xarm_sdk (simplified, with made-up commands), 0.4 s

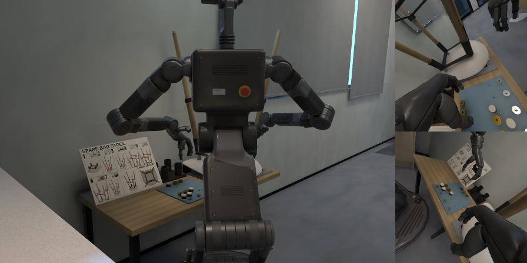R 319 -164 758, -5 -1 -100, 28 96 -3, 56, tips 15 13 125, 23 83 126, 6 85 125, -10 40 66, -22 39 59. L 348 168 756, 0 -5 -100, -83 56 -3, 65, tips 15 -4 124, 23 -83 125, 6 -84 125, -10 -40 66, -21 -39 60. Base. Camera -1424 196 1266, 98 -5 -21, -5 -100 0
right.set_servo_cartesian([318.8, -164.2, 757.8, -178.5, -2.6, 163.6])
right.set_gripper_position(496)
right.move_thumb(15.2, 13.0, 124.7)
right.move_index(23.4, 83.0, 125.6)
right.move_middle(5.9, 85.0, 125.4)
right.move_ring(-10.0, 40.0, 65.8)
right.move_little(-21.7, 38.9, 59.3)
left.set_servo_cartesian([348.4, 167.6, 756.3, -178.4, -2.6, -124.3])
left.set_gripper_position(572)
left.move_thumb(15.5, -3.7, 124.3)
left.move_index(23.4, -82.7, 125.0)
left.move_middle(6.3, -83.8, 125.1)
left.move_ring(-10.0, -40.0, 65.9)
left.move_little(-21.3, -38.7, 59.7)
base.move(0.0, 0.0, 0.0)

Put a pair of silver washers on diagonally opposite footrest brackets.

right.set_servo_cartesian([318.4, -69.1, 707.0, -179.6, -1.1, 158.0])
right.set_gripper_position(308)
right.move_thumb(15.2, 23.2, 123.3)
right.move_index(23.4, 73.3, 125.2)
right.move_middle(5.9, 74.7, 125.0)
right.move_ring(-10.0, 40.0, 66.0)
right.move_little(-21.4, 39.1, 58.6)
left.set_servo_cartesian([297.8, 135.2, 695.4, -179.4, -1.2, -111.7])
left.set_gripper_position(350)
left.move_thumb(15.1, -18.3, 124.1)
left.move_index(23.4, -73.8, 124.9)
left.move_middle(6.3, -73.9, 125.7)
left.move_ring(-10.1, -40.4, 65.5)
left.move_little(-20.9, -38.7, 59.7)
base.move(0.0, 0.1, 0.0)
